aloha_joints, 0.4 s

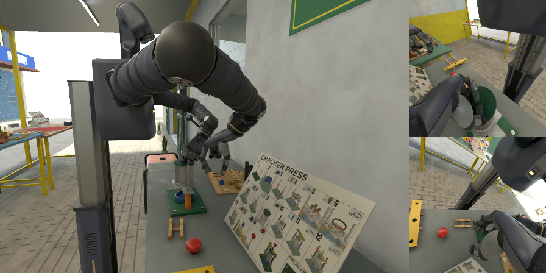R joints 109 69 -123 120 -54 79 77, 319 -265 251, 0 0 -100, -80 61 0, 32, tips 15 23 125, 24 70 125, 7 70 126, -10 40 66, -21 39 59. L joints 76 34 -102 117 114 -58 -31, 250 33 192, -45 17 -88, 34 94 1, 15, tips 17 -25 107, 18 -66 108, 6 -45 63, -10 -42 56, -22 -42 51. Torso joints 850. Base. Camera 162 -871 466, 20 97 -17, 98 -20 1
[1.321, 0.596, -1.772, 2.037, 1.995, -1.018, -0.542, 0.16, 0.017, -0.025, 0.107, 0.018, -0.066, 0.108, 0.006, -0.045, 0.063, -0.010, -0.042, 0.056, -0.022, -0.042, 0.051, 1.906, 1.206, -2.145, 2.088, -0.938, 1.385, 1.343, 0.33, 0.015, 0.023, 0.125, 0.024, 0.070, 0.125, 0.007, 0.070, 0.126, -0.010, 0.040, 0.066, -0.021, 0.039, 0.059, 0.850, 0.000, 0.000, 0.000]

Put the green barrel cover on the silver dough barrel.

[1.318, 0.595, -1.774, 2.037, 1.989, -1.015, -0.542, 0.01, 0.018, -0.032, 0.104, 0.019, -0.058, 0.105, 0.006, -0.045, 0.063, -0.011, -0.042, 0.056, -0.021, -0.041, 0.052, 1.905, 1.207, -2.145, 2.089, -0.939, 1.385, 1.343, 0.33, 0.015, 0.023, 0.125, 0.024, 0.070, 0.125, 0.007, 0.070, 0.126, -0.010, 0.040, 0.065, -0.021, 0.038, 0.059, 0.850, 0.000, 0.000, 0.000]
